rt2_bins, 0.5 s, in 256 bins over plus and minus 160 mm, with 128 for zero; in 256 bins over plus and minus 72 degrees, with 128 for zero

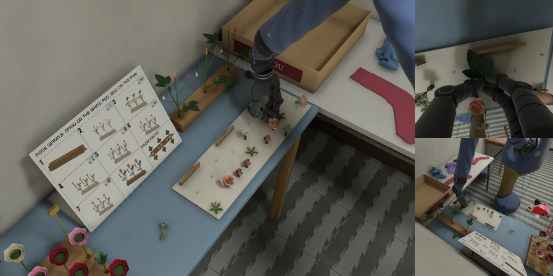R 189 -938 34, -12 9 -99, -94 -32 8, 0, tips 0 -11 176, 15 12 178, -15 8 177. Base. Camera 730 -60 1183, -22 -58 -78, -94 35 0

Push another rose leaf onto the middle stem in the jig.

0 128 128 133 128 128 128 254 128 128 128 128 127 128 128 128 128 128 128 128
